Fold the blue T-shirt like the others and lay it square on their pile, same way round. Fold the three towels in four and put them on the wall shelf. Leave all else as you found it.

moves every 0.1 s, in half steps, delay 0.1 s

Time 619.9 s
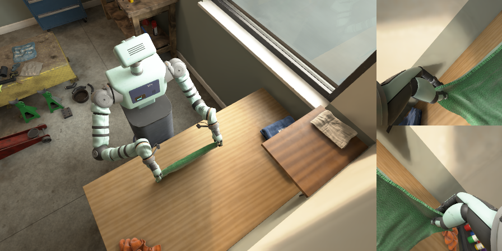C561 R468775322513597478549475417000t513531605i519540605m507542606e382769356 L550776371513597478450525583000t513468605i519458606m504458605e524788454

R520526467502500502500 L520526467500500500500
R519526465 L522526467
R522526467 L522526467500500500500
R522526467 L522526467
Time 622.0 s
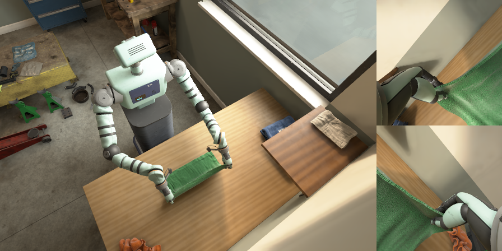C561 R483797296512597479549476416000t513531605i519540605m507542606e398766355 L565797345513597479450524583000t513468605i519458606m504458605e528778443

hold
R498496502
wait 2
R494500509498500498500 L494500509498500498500
R488506521493500495500 L488506521493500497500
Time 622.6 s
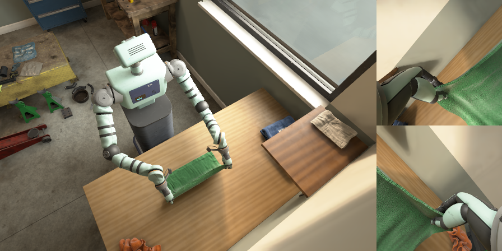C561 R483797296512597479549476416000t513531605i519540605m507542606e398766355 L565797345513597479450524583000t513468605i519458606m504458605e528778443

R483508526491500494500e471518506 L483508526491500496500
R481508526491498496500 L483508528491500494500
R482514530491498496500 L482512530491500494500
R478518533491500494500 L481518535491500494500
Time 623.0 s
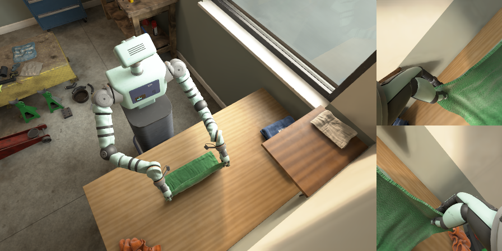C561 R480799301515595473549469418000t513531605i519540605m507542606e392770357 L562799350516595474451531582000t513468605i519458606m504458605e527784450

R477518535488500492500 L477520535488500492500
R477518537488500492500 L477518535488500492500
R477520537488500492500 L477518537488500492500
R479520535488500492500 L479522535489500494500
